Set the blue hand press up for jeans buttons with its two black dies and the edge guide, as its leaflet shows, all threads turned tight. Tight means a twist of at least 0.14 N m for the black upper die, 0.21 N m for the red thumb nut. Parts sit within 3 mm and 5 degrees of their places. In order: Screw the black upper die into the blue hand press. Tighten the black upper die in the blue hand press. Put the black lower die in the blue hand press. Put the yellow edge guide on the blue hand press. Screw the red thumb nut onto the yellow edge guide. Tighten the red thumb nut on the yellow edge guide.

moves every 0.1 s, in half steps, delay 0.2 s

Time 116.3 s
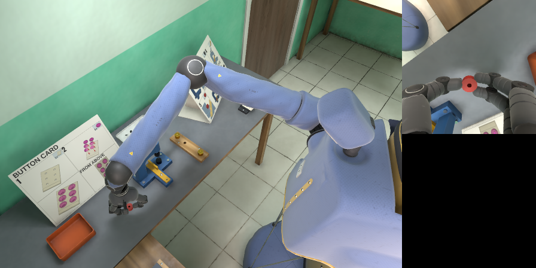C551 R420795394496600506404498472019t500477658i515519660m485518660e493670469

R573488568499466497500t500508497i500492497m500493498e541476590
R573488568499466497500e546478589
R573488568499466497500e549480586
R570488569497466497500e552480583
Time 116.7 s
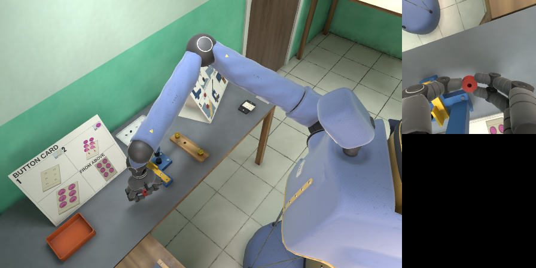C551 R436793409495600503414497449018t500477658i515519660m485518660e503663489

R562494574499468497500e551488581
R546502577498472499500e548498578
R510514559499484497500t500506497i500493497m500494497e523512547
R480522542m500495497e501520520
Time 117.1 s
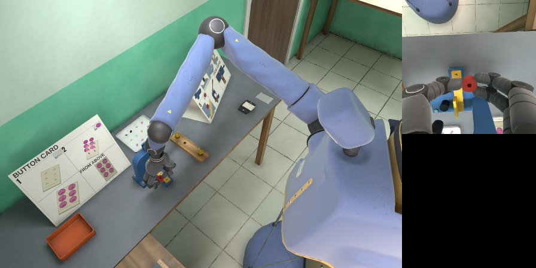C551 R450791425494600500430496429018t500477658i515518660m485517661e514659507

R470520523i500494497
R480514514
R493504506t500505498i500495498m500497498
hold
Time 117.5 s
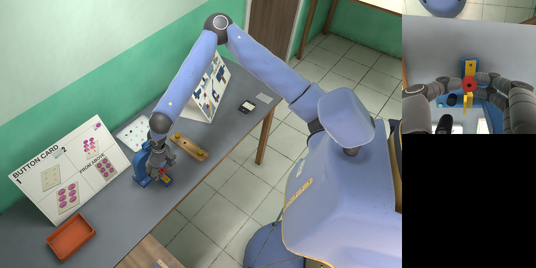C551 R447796434496600499433497426019t500477658i515518660m485517660e514663510

Rm500496498
hold
hold
hold
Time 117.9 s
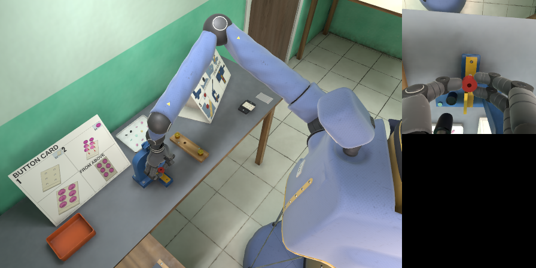C551 R446796435496600500433497426019t500477658i515519660m485518660e514663510

hold
R500496496
hold
hold
hold
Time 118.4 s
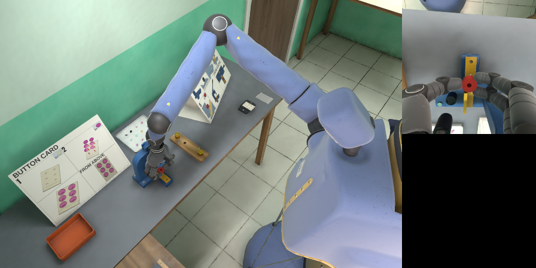C551 R446796434496600500433497426019t500477658i515518660m485518660e514663510

R501500498
R500504496502498501500
R500508496
R501506496
R501504496
